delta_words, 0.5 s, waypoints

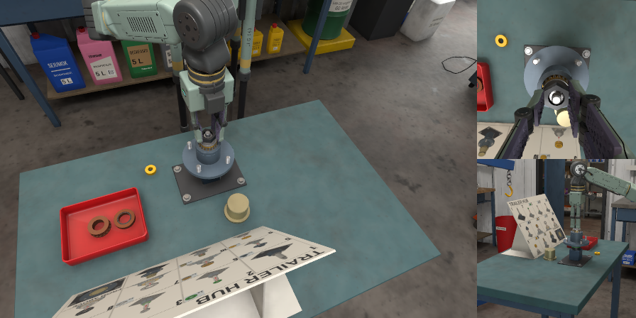R -33 461 401, 0 100 0, 91 0 42, 29. Base. Camera 642, 6 81 58, 100 -7 0

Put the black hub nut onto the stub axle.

R down 1 away 1 cw 65 close 11 B500500500
